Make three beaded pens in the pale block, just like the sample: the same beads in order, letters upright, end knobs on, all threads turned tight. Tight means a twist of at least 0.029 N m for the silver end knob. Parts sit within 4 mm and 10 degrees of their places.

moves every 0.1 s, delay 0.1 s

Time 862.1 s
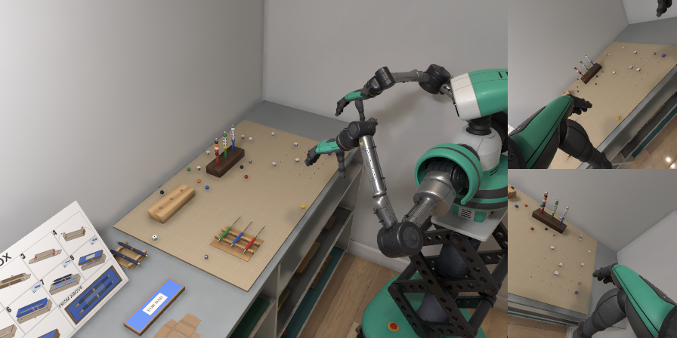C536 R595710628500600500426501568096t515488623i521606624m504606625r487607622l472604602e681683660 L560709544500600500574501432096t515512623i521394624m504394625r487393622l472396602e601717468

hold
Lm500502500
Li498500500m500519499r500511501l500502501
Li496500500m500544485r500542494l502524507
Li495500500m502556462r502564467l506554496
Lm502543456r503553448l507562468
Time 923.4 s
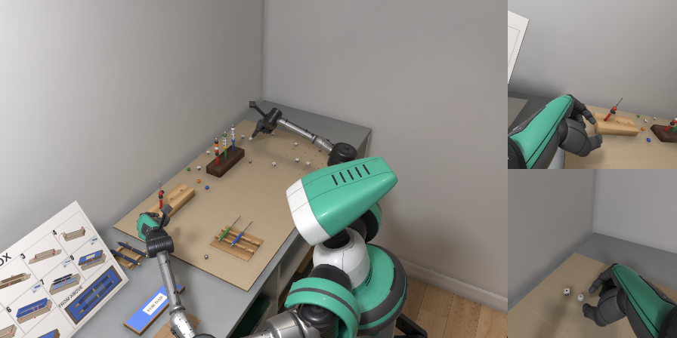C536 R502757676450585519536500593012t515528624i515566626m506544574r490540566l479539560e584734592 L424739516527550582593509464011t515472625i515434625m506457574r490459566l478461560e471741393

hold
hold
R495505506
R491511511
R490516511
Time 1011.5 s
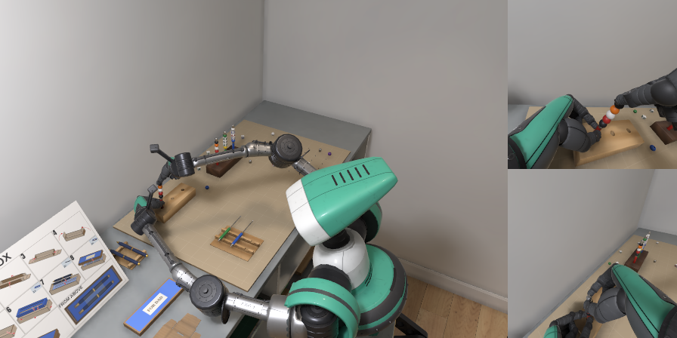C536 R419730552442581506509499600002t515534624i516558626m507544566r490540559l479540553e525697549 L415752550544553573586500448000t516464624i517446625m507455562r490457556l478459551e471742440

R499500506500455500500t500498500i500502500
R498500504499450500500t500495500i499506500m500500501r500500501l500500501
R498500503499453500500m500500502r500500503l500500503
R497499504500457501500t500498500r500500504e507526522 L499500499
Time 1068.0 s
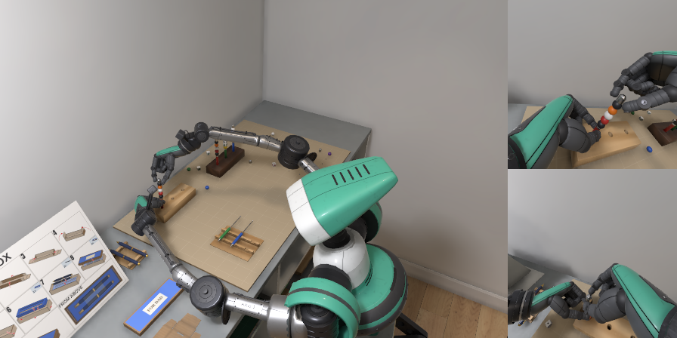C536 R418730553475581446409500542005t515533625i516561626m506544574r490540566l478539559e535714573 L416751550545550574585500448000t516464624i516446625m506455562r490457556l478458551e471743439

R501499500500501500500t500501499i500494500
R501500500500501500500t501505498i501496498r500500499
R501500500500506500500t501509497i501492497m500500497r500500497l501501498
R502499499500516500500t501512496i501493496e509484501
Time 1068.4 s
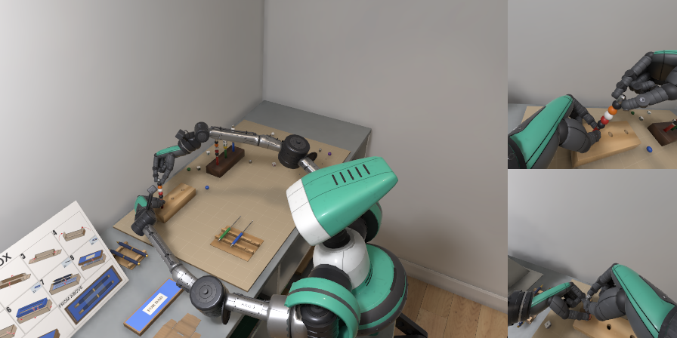C536 R418730553475581447410500543002t515534625i516557626m506544574r490540566l478539559e535713573 L416751550545550574585500448000t516464624i516446625m506455562r490457556l478458551e471743439

R503498498500525500500t501511497i501492497m500500497r500500497l501501497
R504499497500533500500m500500497r500500497
R503499496500536500500t502508498m500500497l500500498
R502499496500533500500m500500497r500500497l500500498
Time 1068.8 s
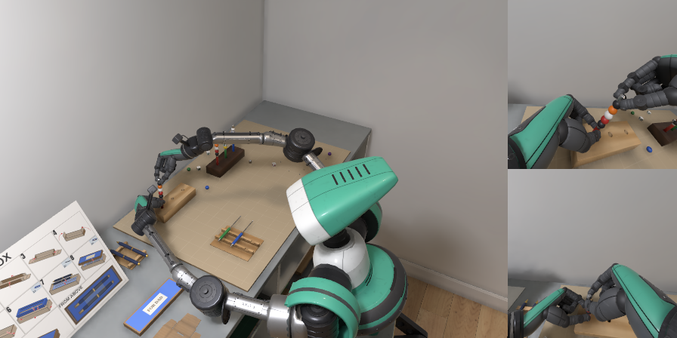C536 R418730553461581456425501566000t514536624i516558625m506544571r491540563l479540557e539705572 L416751551545550574585500448000t516464624i516445625m506455562r490457556l478458551e471743440

R502499497500527500500e491482479
R501499499500515500500t503509497m500500497r499500497l500501498
hold
Rt504509497m500500497r500501497l500501498
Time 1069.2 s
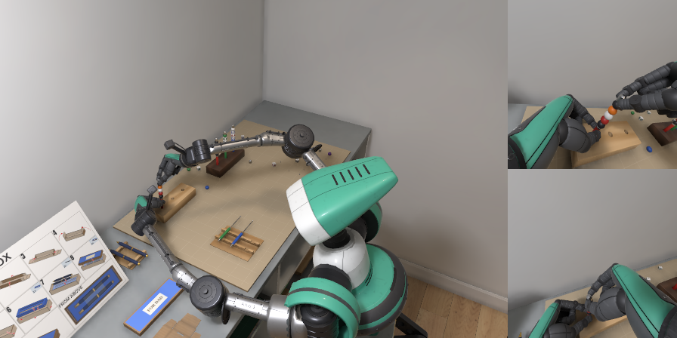C536 R419730552446581477461500592000t513536624i516558625m507544568r491540560l479540554e537698565 L416751550545550574585500448000t516464624i516446625m506455562r490457556l478458551e471743440

hold
Rt504509498m500500497l500501498
Rr499501499
R501498499
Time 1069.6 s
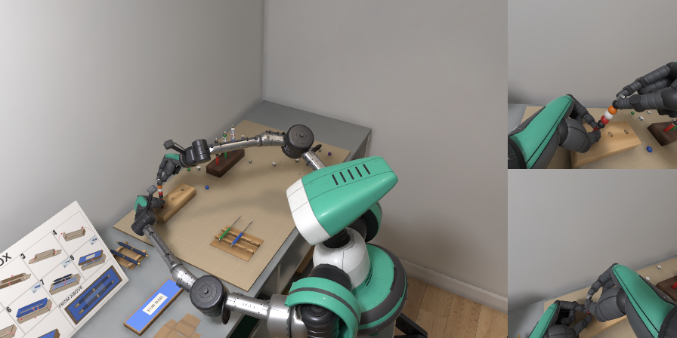C536 R419731553446581477462500592000t514536624i516558625m507544565r491541557l478541552e537698565 L416751551545550574585500448000t516464624i516445625m506455562r490457556l478458551e471743440

hold
R501498499m500501499r500502499
Lt502476489
hold
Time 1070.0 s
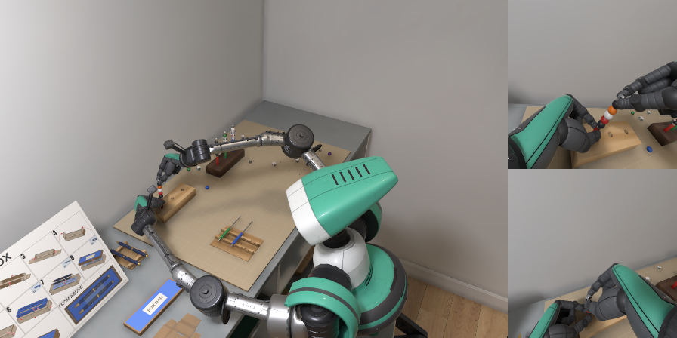C536 R419730552446581477462500592000t514536624i516558625m507545563r490542556l478542551e537698565 L416751550545550574585500448000t516464624i516446625m506455562r490457556l478458551e471743440

hold
R501499499500511500500
R501499497500525500500
R501498495501533500500
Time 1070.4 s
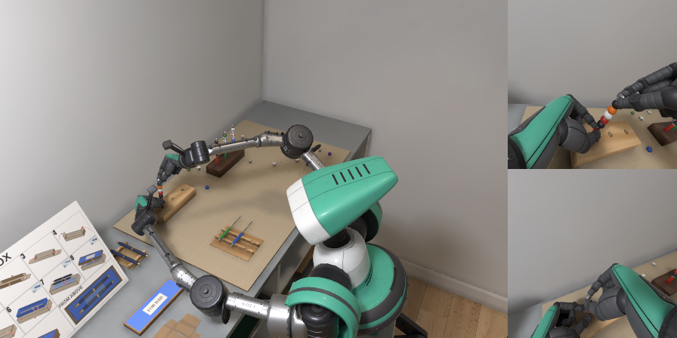C536 R419730553444581483473501596001t514536625i516558625m507545562r490543556l478542551e536697563 L416751551545550574585500448000t515463624i516445625m506455562r490457556l478458551e471743439

R500499495501534500500
R500500497500525500500
R501500499500511500500 Lt502478491
Rt500503499i500498500m500499501r500500501
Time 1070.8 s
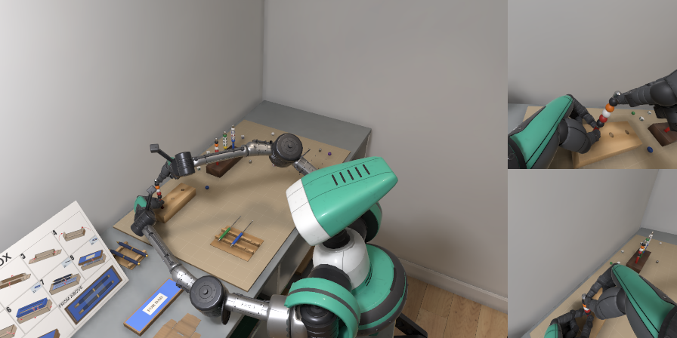C536 R419730551442581507512500599000t516541623i517553624m507545562r490543556l478542551e526697549 L415752550545550574586500448000t515463623i516445626m506455562r490457556l478458551e471743440

Rm500499502l501499501
Rr500499502
Rt500501499i500499499m500500502
Rt500496500i499505500m500500504r500498504l500499502
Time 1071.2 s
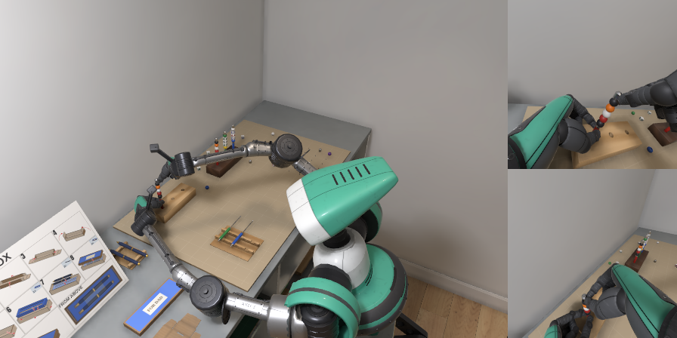C536 R419730552442581508513500599000t515540623i517553624m507544564r490542557l479541552e525697548 L415752550545550574586500448000t515463623i516445626m506455562r490457556l478458551e471743440

R500499500t500491501i499510501m499499508r500497505l500499504
Rt500489501i498511501r500499507l500499504
Rt501490501m499501504r500500505
Rt500496500m500500502l500500502
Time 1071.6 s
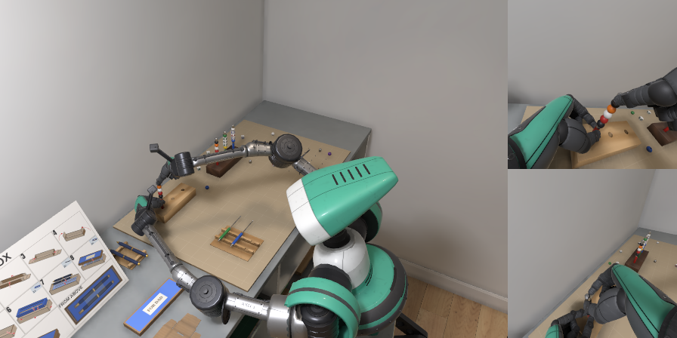C536 R419730552442581508513500599006t515532624i515562625m506544572r490540563l478540556e525697548 L416751551545550574585500448000t515463624i516445625m506455562r490457556l478458551e471743440

Rm500500502r500500502l500500502
hold
Rl500500502
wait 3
Rl501499501
R500500501
hold
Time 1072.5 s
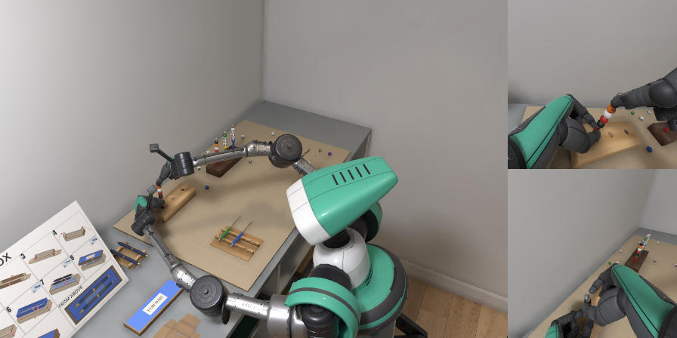C536 R419730552442581508513500599010t515529624i515564625m506544574r490540566l479539560e525697548 L416751550545550574585500448000t515463624i516445625m506455562r490457556l478458551e471743439

hold
R500500500500498500500
R500500501500493500500
R500500502500480500500
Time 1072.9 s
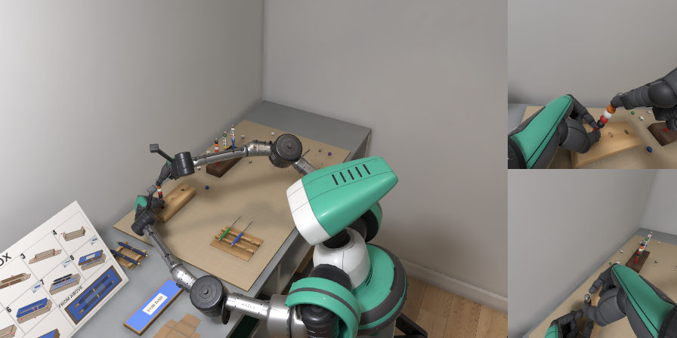C536 R419730552442581506510500599010t515529624i515564625m506544574r490540566l479539560e525697549 L416751550545550574585500448000t515463624i516445625m506455562r490457556l478458551e471743439

R499500505500468500500
R499500506500461500500e528508542
R498501505500457500500e525514538
R497500503500457500500e516521531
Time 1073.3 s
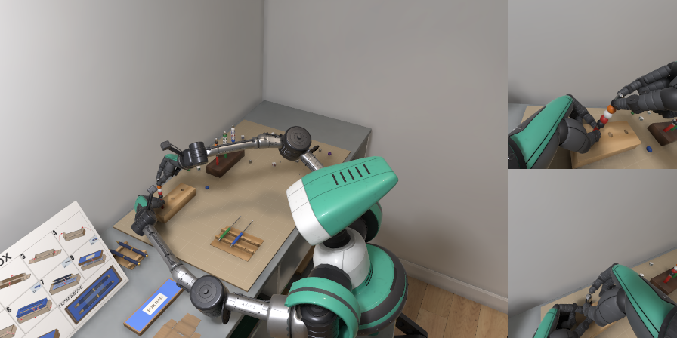C536 R418730553446582478463500593010t515529624i515564625m506544574r490540566l479539560e534698562 L416751551545550574585500448000t515463624i516445625m506455562r490457556l478458551e471743439

R496500504499460500500
R496499505499466501500
R497499504500474502500
R499500502500486501500
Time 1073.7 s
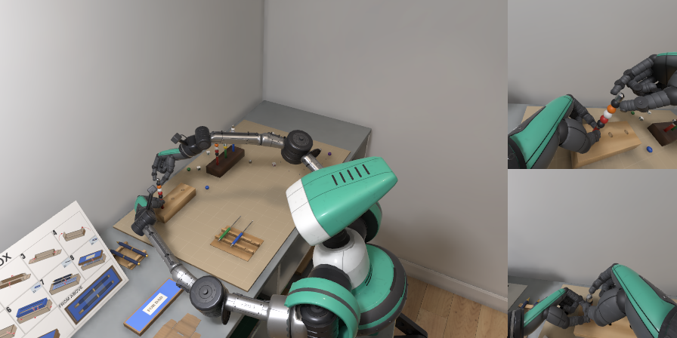C536 R417730553465581453420500560010t515529624i515564625m506544574r490540566l479539560e538708572 L416751551545550574586500448000t515463624i516445625m506455562r490457556l478458551e471743439

R500500500499495500500
hold
hold
R501499500t500502500i500499500
R501498500t500504500i500497500
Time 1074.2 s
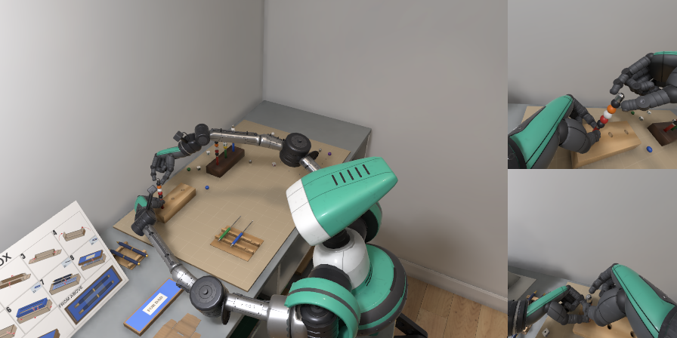C536 R417730553469581450415500553010t515529624i515564625m506544574r490540566l479539560e536712573 L416751550545550574585500448000t515463624i516445625m506455562r490457556l478458551e471743439

R501498500501501501500
R500499499t500504500i500497500
R500500499500502500500t500503500i500497500
R500500499500503500500t500503500i500497500
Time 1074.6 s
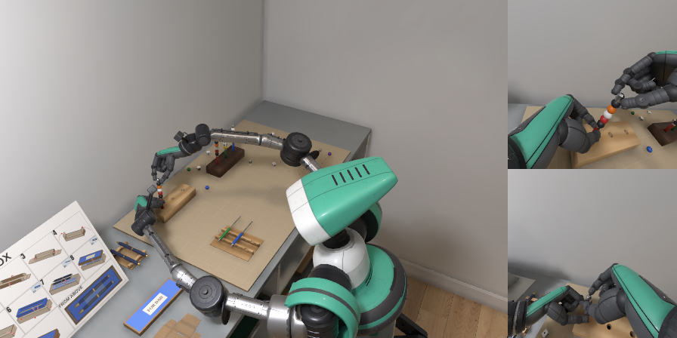C536 R417730553468581451416499553005t515533624i515561625m506544574r490540566l479539560e537711573 L416751550545550574585500448000t515463624i516445625m506455562r490457556l478458551e471743439

R502499499500511500500t500499500i500496500
R503499499500521500500i500496500e508481496
R503500497500530499500t500501500i500499500
R503500495500537500500t501507498i501496498m500500499r500500498l500501498
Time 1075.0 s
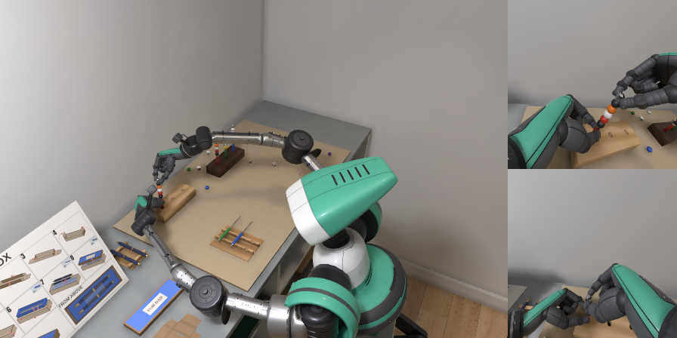C536 R418730553460581457426499567003t515533624i516558625m506544574r490540566l479539560e539707572 L416751551545550574585500448000t515463624i516445625m506455562r490457556l478458551e471743439

R502500496500537500500t501510497i501494497m500500497r500500497l501500497e490477474
R501499497500531500500
R501499498500519500500t501508498i501493498m500500497r500500497l501500497
Rm500500497r500500497
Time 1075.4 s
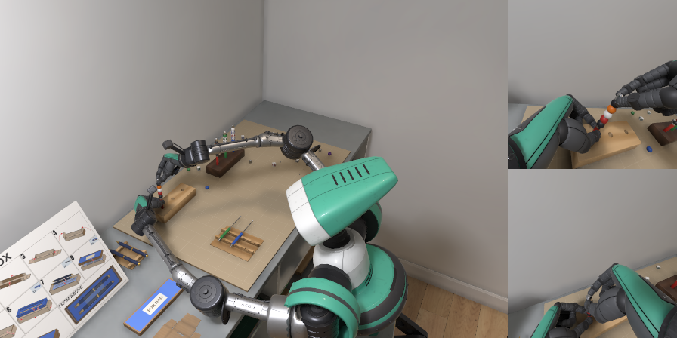C536 R418730553444581481468500595000t514535624i516558625m506544572r490540564l479539557e535698563 L416751550545550574585500448000t515463624i516445625m506455562r490457556l478458551e471743439

R500499501t502507499m500500497l500500497
R500499500m500500497r500500497l500500498
hold
Rt503507498m500500497r500501497l500501498
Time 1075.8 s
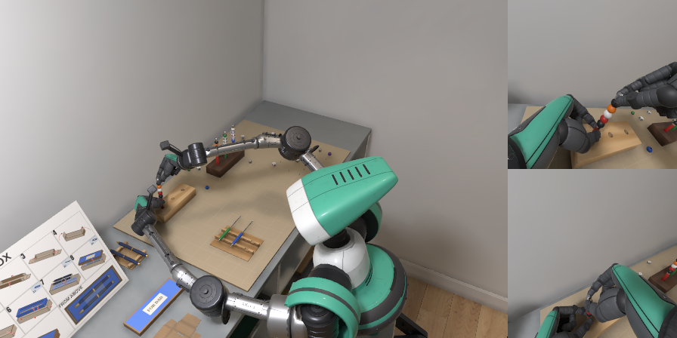C536 R418730553443581485474500597001t514535624i516558625m506544568r490540561l479539554e534697561 L416751551545550574585500448000t515463624i516445625m506455562r490457556l478458551e471743440

hold
R500500499
Rm500500497r499501498l500501499
hold
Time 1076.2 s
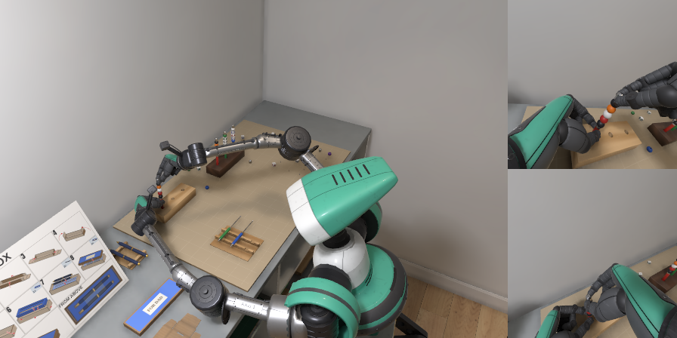C536 R418730553443581485474500597000t514535624i516558625m506544566r491541558l479540552e534697561 L416751550545550574585500448000t515463624i516445625m506455562r490457556l478458551e471743439

hold
R501499498500514500500m500501499r500501499l500501499
R501499497500529500500
R499499495500535500500
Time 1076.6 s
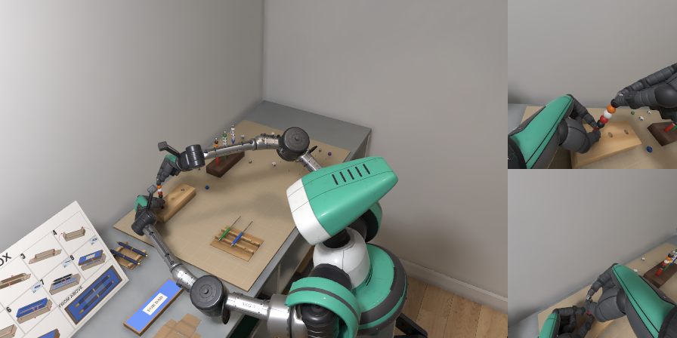C536 R418730553442581492488500599001t514536624i516558625m506545563r490542556l478541551e532697559 L416751551545550574585500448000t515463624i516445625m506455562r490457556l478458551e471743439

R499500495500533500500
R501500497501521500500
R502500499501508500500
Ri501495498r500501500
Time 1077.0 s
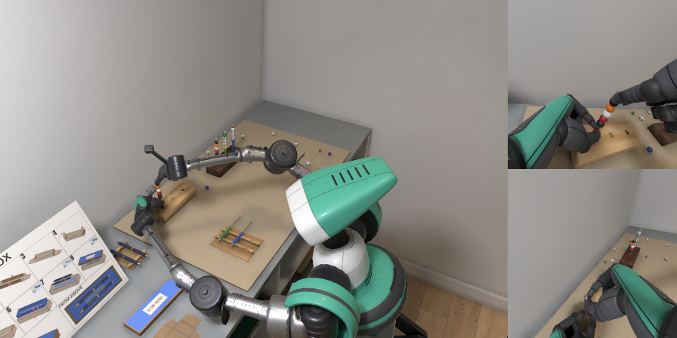C536 R418730552443581515525500597000t515536624i516556625m506545563r490542556l478542551e521699543 L416752550545550574585500448000t515463623i516445625m506455562r490457556l478458551e471743440

Rt502504499i500498499m500499501r500501501l501500501
Ri500498500m500499503r500500502l501499502
Rm500499504r500499503l501499503
Rt501502500i500499500m500500501r500500501l500500501
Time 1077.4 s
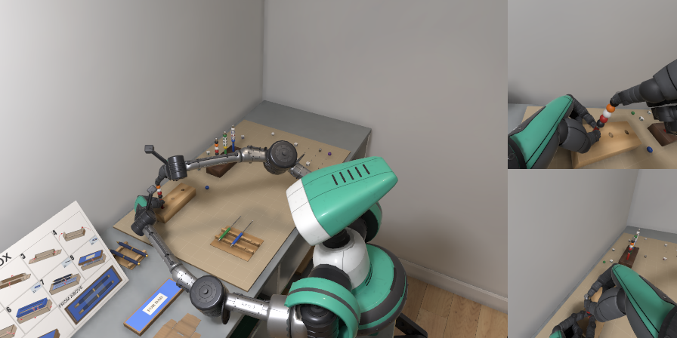C536 R418730552443581515525500597000t515536624i516557625m506544565r490542558l479541552e521699543 L416751550545550574586500448000t515463623i516445625m506455562r490457556l478458551e471743440

Rt499500500m500500498r500501498l500500499
R500500500t500499500i500501499m500501497r500500498
Rt500498500r500500498l500500499
Rt501498500i500503500l500501499
Rt501497500i500503500
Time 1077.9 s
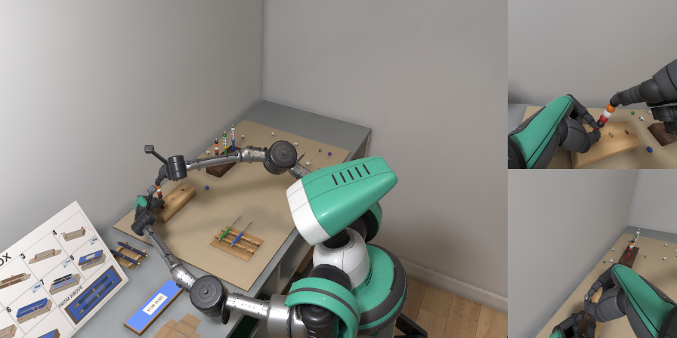C536 R418730552443581515525500597001t514535624i516558625m506545564r490542557l478541552e521699543 L416751550545550574586500448000t515463624i516445625m506455562r490457556l478458551e471743440

Ri500503500
hold
Rt500498500m500499505r500499504l500498503
Rt500498500i499502501m500500505l500499503
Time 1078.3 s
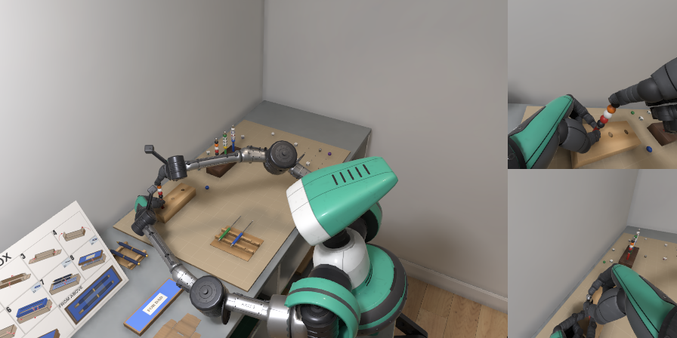C536 R418730552443581515525500597007t515532624i516562625m506545563r490542556l478542551e521700542 L416751550545550574585500448000t515463624i516445625m506455562r490457556l478458551e471743439

Rm500499504r500498507l500499504
Rm500498505
Rr500499505l501498504
R500499501m500499504r500500502
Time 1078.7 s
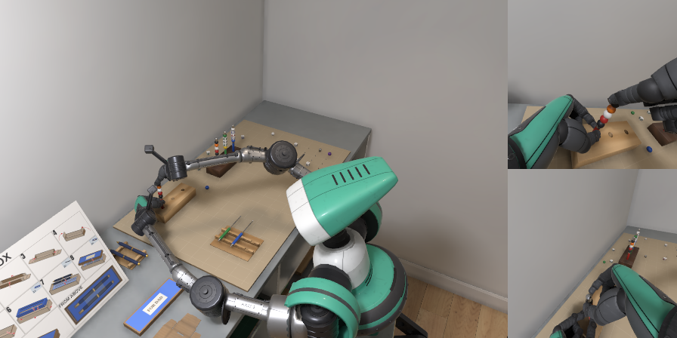C536 R418730552443581515525500597008t515530624i515564626m507543570r490540563l478541555e521700542 L416751550545550574585500448000t515463624i516445625m506455562r490457556l478458551e471743439

Rr500500502l501499503
Rm500501502
hold
Rm500501502l500500501
Rt500502500i500496500 Lt501483494i504520491
Rt500504500i501494500 Lt500494499i501507498
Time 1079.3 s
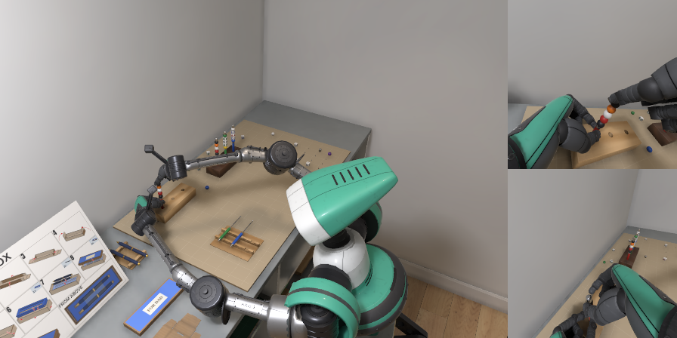C536 R418730552443581515525500597008t515530624i515564626m507543573r490540566l479539559e521700543 L416751550545550574585500448000t515463624i516445625m506455562r490457556l478458551e471743439

Rt500504500i501494500 Lt500501500i500499500
Rt500504500i501494500 Li500498500
R500500499t500504500i501494500 L500499499t500501499
Rt500502500i500497499 L498496496t500502500i500498500
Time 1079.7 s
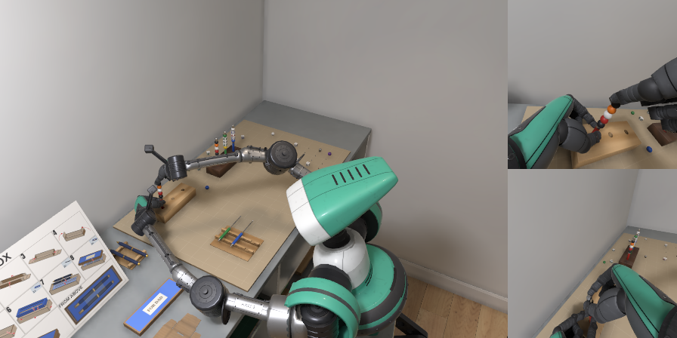C536 R418730552443581515525500597002t515533624i516558626m507544574r490540566l479539560e521700543 L416751550545550574585500448001t515465624i516443626m506455562r490457556l478458551e471743439

R500500499t501506498i501493497m500500498r500500498l500500498 L496493492t500505500i499493500m500500502r500501501l500501501
R501500495t501509497i501492496m500500497r500500497l501500497 L494491490t500507500i499491499r500501502l501503503
R503500491 L495492491t500504500i499493499m500501507r500502506l500501504
Rt500510497i501491497m500500497r500500497l501501497 L497495495i500497500m500501504r500501504l501502504
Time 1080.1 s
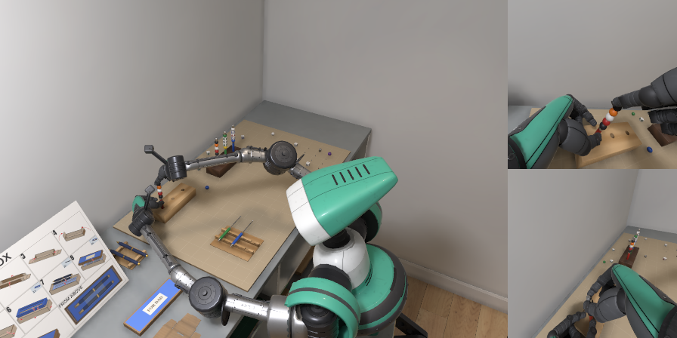C536 R418730551443581515525500597001t515534624i516556625m507544573r490540564l479539558e521700542 L414749548545550574586500448008t515470624i516438625m506455564r490458557l478459552e470742438

R501499500m500500497r500500497 Lm500501507r500501507l501500505
R499499504m500500497l500500498 Lm500500505r500501505
R499500505m500500497r500500497l500500498 Lm500500505l501500503
L501499500l500500502
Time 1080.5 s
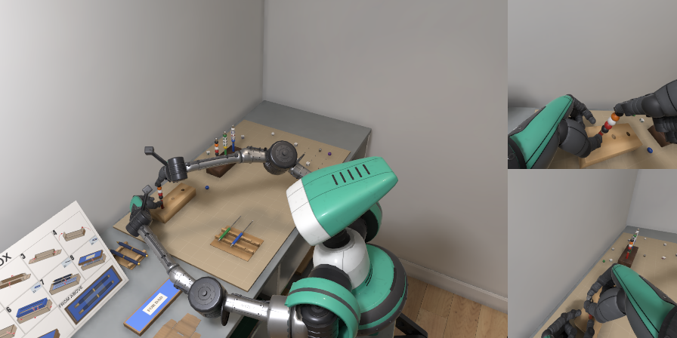C536 R418730550443581515525500597001t515534624i516556625m507544569r491540561l479540555e521699542 L413748546545550574586500448011t515471624i516434625m506457571r490459564l479461557e470741438

Rm500500497r500501497l500501498 Lm500500502r500500501
Ll500500501
Rm500500497l500501498
Rm500500497r499501498
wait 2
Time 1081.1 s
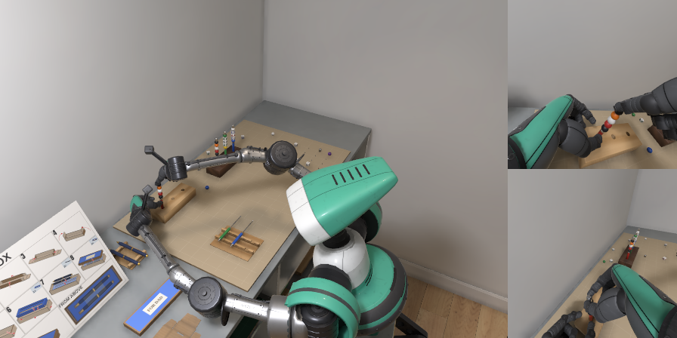C536 R418730551443581515525500597001t515534624i516556625m507544564r490541557l479541551e521700542 L413748546545550574585500448011t515471624i516434625m506457574r490460566l478461559e470741437

R500500501
R501500502m500501499r500502499l500501500
hold
hold
hold
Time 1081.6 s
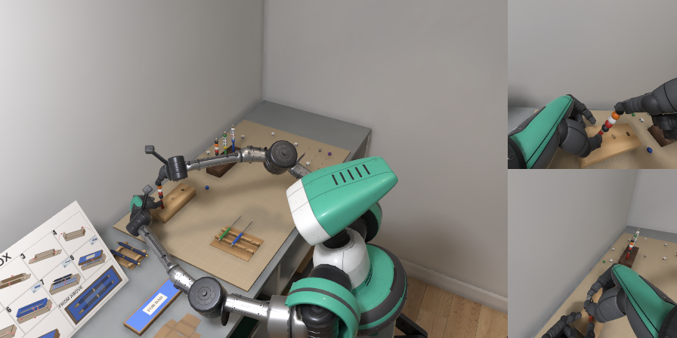C536 R418730552443581515525500597001t515534624i516556625m507545563r490543556l478542551e521699543 L413748546545550574585500448011t515471624i516434625m506457574r490460566l478461559e470741437

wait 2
Rt501505499i501495499
Rt500499500i500499500 L500498499
Ri500501500 L498493495
Rt500498500i500502500 L498488490
R500499500t500498500i500503500 L505487483
R500499500500500501500t500497500i500503500 L515490476
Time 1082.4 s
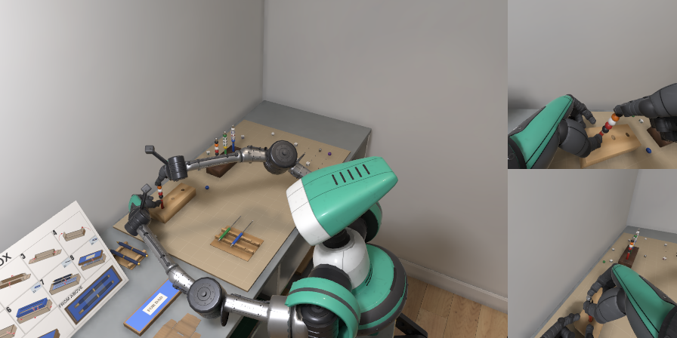C536 R418731552443581515525500597004t515532624i516558626m507545562r490543556l478542551e521699543 L413745544545550574585500448011t515471624i516434625m506457574r490460566l478461559e470741436

Rt500495500i499507500m500499504r500498504l501498502 L525494471
R501499500500500500500t500497500l500499503 L533497468e497504445
R501499500m499499508r500498507l501498506 L537498467e501501445
Rm499500505r500499505l500500504 L539497469500501499500e505500451
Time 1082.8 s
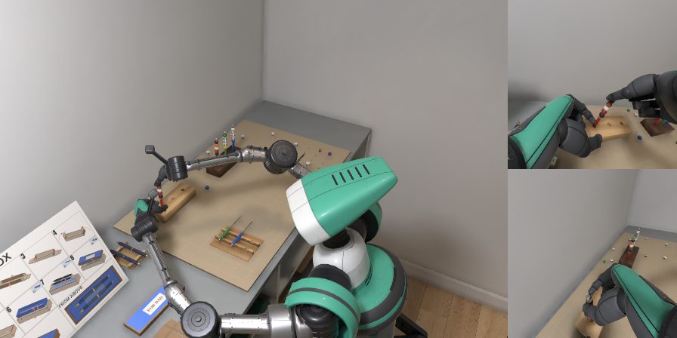C536 R418731552443581515525500597011t515528624i515564626m507544565r490541558l478541553e521699543 L422742533544550575586501449011t515471624i516434625m506457574r490460566l478461559e467743415

Rr500500504l500499502 L541494479
Rm500500502r500500502l500500502 L542490490
Rm500500502r500500502 L536488503
Rm500500502r500500502 L528488512
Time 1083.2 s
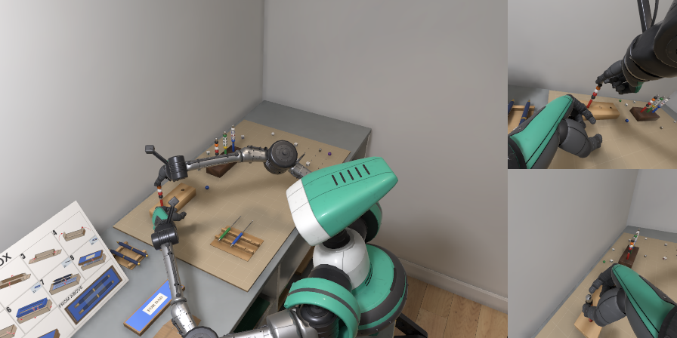C536 R418730552443581515525500597012t515528624i515566626m506544570r490541564l478540557e521699543 L439740523544550575586500449011t515471624i516434625m506457574r490460566l478461559e469741398

Rm500500502l500500501 L519490514
Rm500500502r500500501 L512493512
Rm500500502 L506496507
Rl501499501 L502498502
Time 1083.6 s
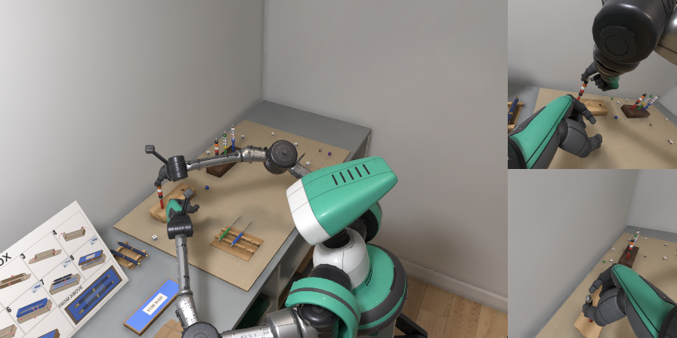C536 R418730552443581515525500597012t515528624i515566626m506543573r490541566l478540559e521699543 L448736528545550574586500449011t515471624i516434625m506457574r490460566l478461559e468739401

hold
hold
R502488500
R504477501500500499500
R510476510500498496500
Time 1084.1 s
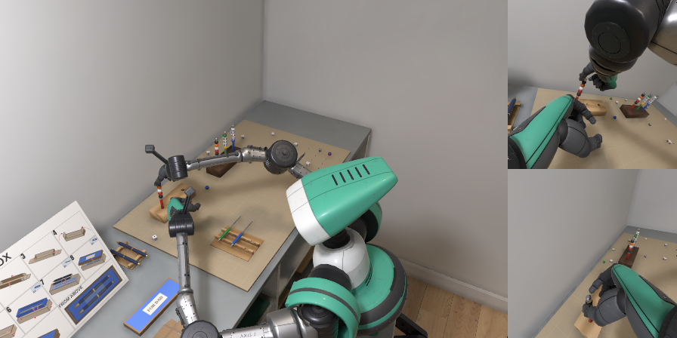C536 R418729552443581515525500597012t515528624i515566626m506543574r490540566l479539560e521699543 L449736529545550574586500448011t515471624i516434625m506457574r490460566l478461559e468739401

R515483522501495492500
R521487535502492489500
R524489541502491487500
R526489543501491487500e521493525
